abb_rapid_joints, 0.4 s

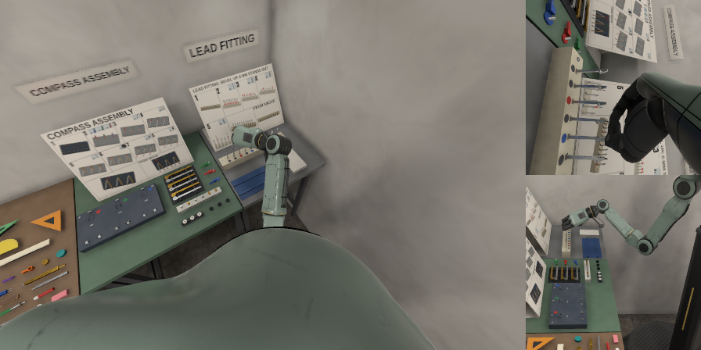R joints -9 17 105 47 -72 -96, 676 251 913, 73 25 -64, -16 97 20, 0, tips 22 49 129, 25 62 130, 8 53 81, -14 50 72. Torso joints 563. Base. Head 14 56. Camera 99 18 1531, 54 14 -83, 25 -97 0
MoveAbsJ [-9.1,17.4,104.7,46.7,-72.2,-96.1], vmax, fine, tool0;
g_MoveTo 0.0;
Set_thumb [21.8,48.6,128.6];
Set_index [25.4,62.2,130.4];
Set_middle [8.3,53.0,81.2];
Set_ring [-13.8,50.1,72.0];
Set_torso [563.5];
Set_base [0.0,0.0,0.0];
Set_head [14.3,56.2];

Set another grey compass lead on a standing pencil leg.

MoveAbsJ [-8.7,12.6,105.7,52.5,-62.9,-106.4], vmax, fine, tool0;
g_MoveTo 0.5;
Set_thumb [22.8,51.2,126.9];
Set_index [25.9,60.7,129.4];
Set_middle [8.3,53.1,80.9];
Set_ring [-13.6,50.1,72.0];
Set_base [0.3,0.0,0.0];
